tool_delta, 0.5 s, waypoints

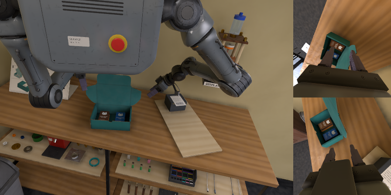R 92 619 948, -60 78 18, 31 2 95, 50. L -294 610 938, 19 98 -11, -26 16 95, 50. Base. Camera 836, 6 57 82, 99 -10 0

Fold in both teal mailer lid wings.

R515547501532510478500 L488548486498491529500 B500500500
